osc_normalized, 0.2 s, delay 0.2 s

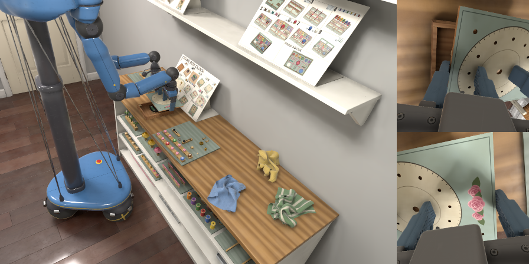R 489 -190 905, 0 15 -99, 0 -99 -15, 90. L 489 -44 906, 0 -34 -94, 1 -94 34, 38. Base. Camera -174 -1522 1862, 45 65 -61, 86 -50 10

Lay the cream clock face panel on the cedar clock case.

[0.000, 0.000, 0.000, 0.000, 0.000, 0.000, -0.87, 0.000, 0.000, 0.000, 0.000, 0.000, 0.000, 0.22, 0.006, -0.024, -0.040]
